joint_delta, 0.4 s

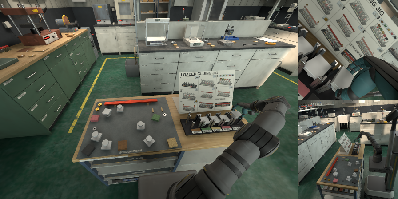R joints 64 54 7 46 30 64 -70, 429 -460 91, 0 1 -100, 100 0 0, 45, tips 13 10 104, 18 68 106, 4 68 105. Torso joints 372. Base. Camera 23 149 631, 74 -8 -67, -10 -99 0

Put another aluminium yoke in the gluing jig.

R501503501507501492494485t502517497i500489499m499493499
